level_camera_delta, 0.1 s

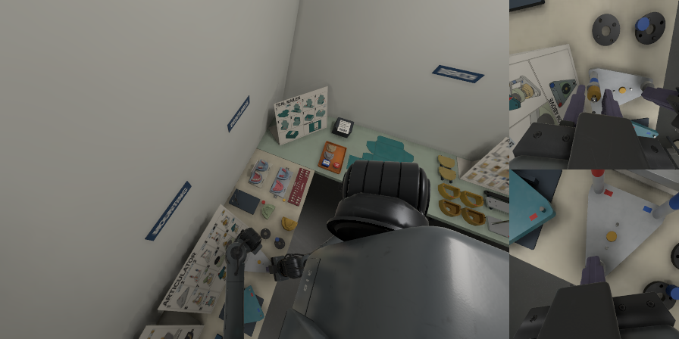R 74 976 -32, -40 91 -6, -15 0 99, 0. L -14 906 74, 1 100 0, 70 -1 -72, 31. Base. Camera 1018, 0 88 48, 100 0 0

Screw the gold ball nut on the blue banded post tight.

R500503499500500500501 L500500500501501500469 B500500500
